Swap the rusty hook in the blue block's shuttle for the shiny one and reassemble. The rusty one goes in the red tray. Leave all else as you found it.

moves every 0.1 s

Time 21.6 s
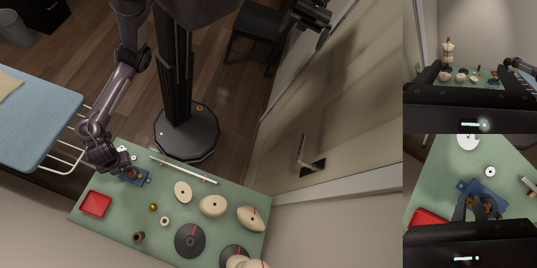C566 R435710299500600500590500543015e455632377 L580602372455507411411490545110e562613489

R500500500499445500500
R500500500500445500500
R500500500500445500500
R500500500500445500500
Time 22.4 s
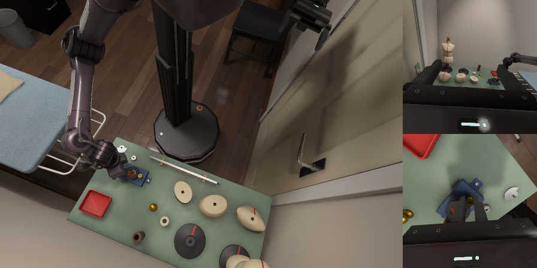C566 R435709298500600500447500585015e422619370 L580602372455507411411490544110e562613489

R501500501500446500500e475479487
R501500502500446500500
R501500502500446500500
R501500502500446500500e481479483
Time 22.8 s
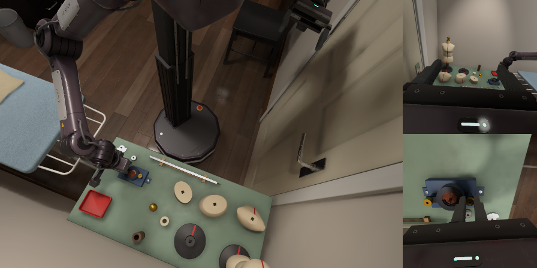C566 R435709298500600500402500518015e412608363 L580602372455508411411490544110e562612489

R500500502500446500500
R500500502500446500500
R500500502500446500500e488478478
R500500502501446500500
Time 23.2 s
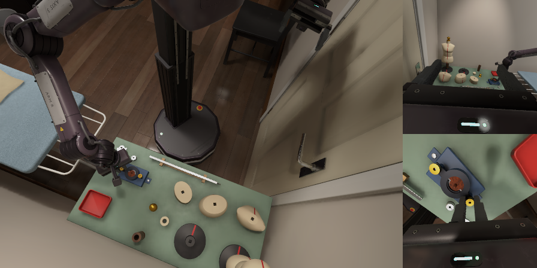C566 R435709298500600500421500439015e405598354 L580602372455507411411490544110e562612489

R500501502501446501500
R500501502500446500500e494479476
R500501502500446500500
R500501502500446500500e499471464
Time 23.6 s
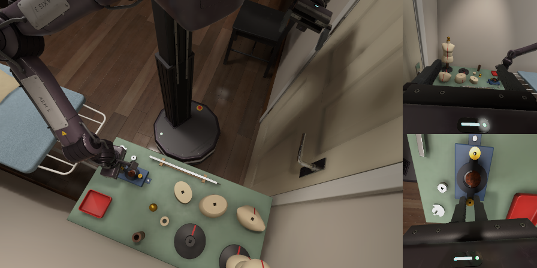C566 R435709298500600500492500400015e403588342 L580602372455507411411490544110e562613489

R500501502500450500510e505465453
R499501502501469500508e507475465
R499500502501494500500e505489483
R499500501500522501500e503494491
